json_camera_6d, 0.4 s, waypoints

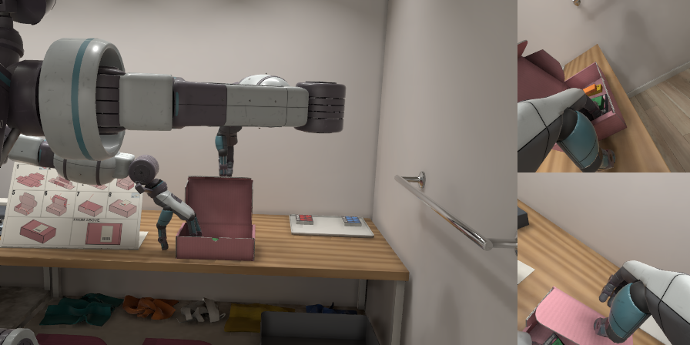R -112 -3 1669, -3 100 -1, 1 1 100, 33, tips 21 32 153, 30 84 154, 6 84 154. L -252 222 1580, -11 98 16, -99 -9 -12, 48, tips 21 -24 153, 30 -92 155, 6 -92 154. Base. Camera 1329, 3 -98 -17
{"right": {"position": [-0.112, -0.003, 1.669], "rotation": [-0.999, -0.033, 0.006, 0.006, 0.006, 1.000], "gripper": 0.033, "thumb": [0.021, 0.032, 0.153], "index": [0.030, 0.084, 0.154], "middle": [0.006, 0.084, 0.154]}, "left": {"position": [-0.252, 0.222, 1.580], "rotation": [0.103, 0.173, -0.980, -0.989, -0.087, -0.120], "gripper": 0.048, "thumb": [0.021, -0.024, 0.153], "index": [0.030, -0.092, 0.155], "middle": [0.006, -0.092, 0.154]}, "base": [0.000, 0.000, 0.000]}

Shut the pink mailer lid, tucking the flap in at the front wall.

{"right": {"position": [-0.114, 0.033, 1.662], "rotation": [-0.999, -0.036, 0.005, 0.006, -0.005, 1.000], "gripper": 0.032, "thumb": [0.021, 0.031, 0.153], "index": [0.030, 0.085, 0.154], "middle": [0.006, 0.085, 0.154]}, "left": {"position": [-0.253, 0.234, 1.581], "rotation": [0.104, 0.180, -0.978, -0.985, -0.116, -0.126], "gripper": 0.054, "thumb": [0.021, -0.024, 0.153], "index": [0.030, -0.104, 0.156], "middle": [0.006, -0.092, 0.154]}, "base": [0.000, 0.000, 0.000]}
